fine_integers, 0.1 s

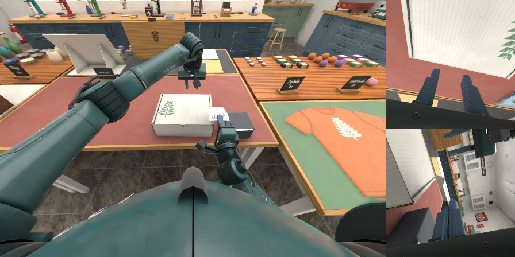R 460 -102 153, 100 2 -1, 1 -1 100, 0. L 660 5 177, 43 0 -90, 1 100 1, 36. Base. Head 0 49. Camera 107 0 501, 66 0 -75, 0 -100 0
45974,-10221,15313,12181,12240,12268,8,65957,524,17694,167,26963,62,3604,0,0,0,-1,8512

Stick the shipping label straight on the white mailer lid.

47574,-7311,15123,12288,12238,12162,0,65958,514,17697,168,26962,58,3604,4,1,0,4,8507
